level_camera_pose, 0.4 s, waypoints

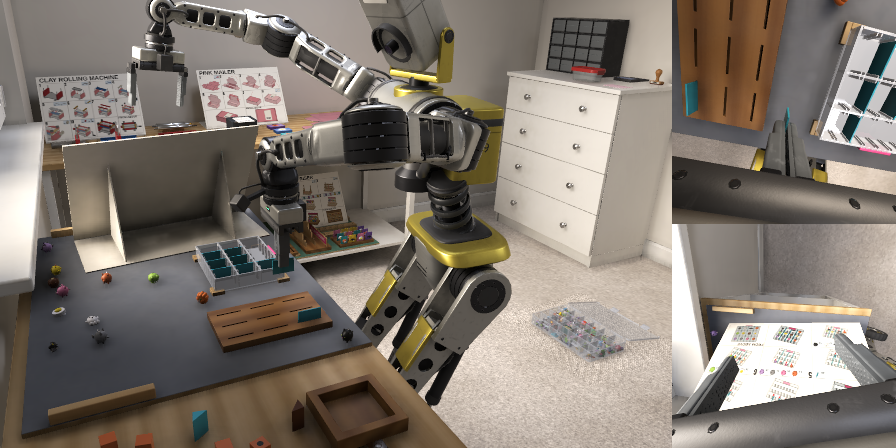R -432 234 1381, -14 99 -3, 75 13 65, 110. L -99 465 976, 0 100 0, -41 0 91, 1. Base. Camera 551, 0 37 93, 100 -1 0
R392559595486599497575513565110 L475616494500600500459500591001 B500500500

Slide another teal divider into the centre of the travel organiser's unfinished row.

L463616519500600500459500591000
